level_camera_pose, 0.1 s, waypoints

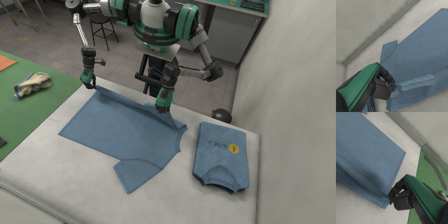R -432 783 750, 7 98 20, -37 21 -90, 0, tips 12 51 119, 18 54 125, 3 57 125, -12 51 122, -28 53 109. L 14 677 516, 7 98 18, 36 -19 91, 0, tips 12 -44 121, 17 -57 125, 4 -57 124, -12 -52 122, -28 -54 110. Base. Camera 856, 6 81 58, 100 -7 0
R392696438507598520463521410000t500500500i500500500m500500500r500500500l500500500 L504669379507598518536481591000t500500500i500500500m500500500r500500500l500500500 B500500500

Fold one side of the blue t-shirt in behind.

R392696437508598520463521410000t507519489i502482492m502491495l500502500 L502671376506599515537484591000t508474486i503520492m501507497
